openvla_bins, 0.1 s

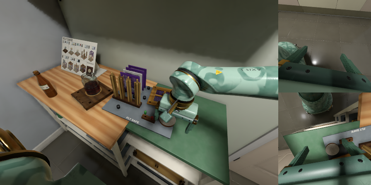R 127 121 415, 0 74 67, -88 -31 35, 110. L -378 712 534, -33 95 0, -81 -28 51, 110. Base. Head 28 42. Camera 1354, 0 -74 -67

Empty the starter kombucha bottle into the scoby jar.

128 121 122 128 128 128 255 128 128 128 128 128 128 255 128 128 128 128 128
